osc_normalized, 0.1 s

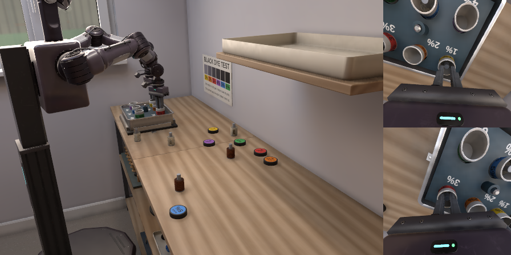R 547 79 99, 0 0 -100, -28 96 0, 12. L 592 251 121, 0 0 -100, -2 100 0, 15. Base. Camera -225 -1463 587, 50 80 -33, 84 -55 -6

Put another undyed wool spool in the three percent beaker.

[0.001, 0.002, -0.003, 0.000, 0.000, 0.000, 0.50, 0.000, 0.000, 0.000, 0.000, 0.000, 0.000, 0.72, 0.000, 0.000, 0.000]
